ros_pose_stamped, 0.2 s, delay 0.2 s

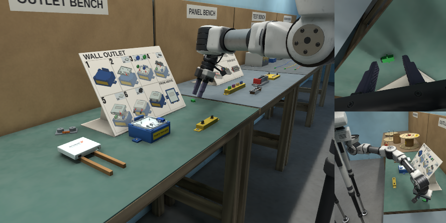R 623 -542 841, 29 23 -93, -62 79 0, 48. Base. Camera 356 623 1139, 32 -89 -31, -94 -34 -1
pose: {position: {x: 0.6228, y: -0.5423, z: 0.8408}, orientation: {x: -0.320, y: 0.929, z: 0.060, w: 0.178}}
gripper: {position: 0.0476}
base: {forward: 0.0000, left: 0.0000, turn_left: 0.000}

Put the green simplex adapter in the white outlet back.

pose: {position: {x: 0.6398, y: -0.5382, z: 0.8201}, orientation: {x: -0.324, y: 0.927, z: 0.061, w: 0.177}}
base: {forward: 0.0000, left: -0.0001, turn_left: 0.000}
